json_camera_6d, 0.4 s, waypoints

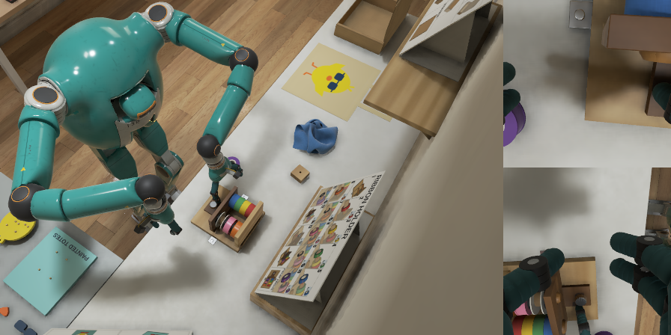R -251 172 1181, -2 51 86, -83 -49 27, 35, tips 0 -27 146, 12 26 146, -12 26 146. L -84 65 1412, 20 54 82, -53 76 -38, 107, tips 0 62 146, 12 -63 147, -12 -62 146. Base. Camera 1298, 2 -51 -86
{"right": {"position": [-0.251, 0.172, 1.181], "rotation": [-0.557, 0.707, -0.435, -0.830, -0.490, 0.267], "gripper": 0.035, "thumb": [0.000, -0.027, 0.146], "index": [0.012, 0.026, 0.146], "middle": [-0.012, 0.026, 0.146]}, "left": {"position": [-0.084, 0.065, 1.412], "rotation": [0.824, 0.360, -0.439, -0.532, 0.758, -0.377], "gripper": 0.107, "thumb": [0.000, 0.062, 0.146], "index": [0.012, -0.063, 0.147], "middle": [-0.012, -0.062, 0.146]}, "base": [0.000, 0.000, 0.000]}

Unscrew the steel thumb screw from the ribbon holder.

{"right": {"position": [-0.252, 0.172, 1.180], "rotation": [-0.558, 0.707, -0.435, -0.830, -0.490, 0.267], "gripper": 0.036, "thumb": [0.000, -0.027, 0.146], "index": [0.012, 0.026, 0.147], "middle": [-0.012, 0.026, 0.147]}, "left": {"position": [-0.112, 0.066, 1.410], "rotation": [0.822, 0.364, -0.437, -0.535, 0.757, -0.375], "gripper": 0.111, "thumb": [0.000, 0.065, 0.145], "index": [0.012, -0.063, 0.146], "middle": [-0.012, -0.063, 0.146]}, "base": [0.000, 0.000, 0.000]}
